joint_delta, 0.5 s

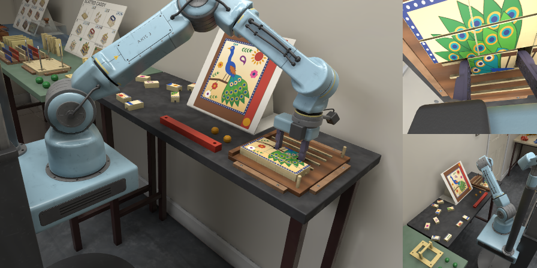R joints 23 50 -47 85 20 73 81, 436 -443 36, 0 0 -100, 1 100 0, 58. Torso joints 424. Base. Camera -249 -792 443, 63 64 -45, 73 -68 4

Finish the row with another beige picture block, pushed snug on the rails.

R433406524591447459394505
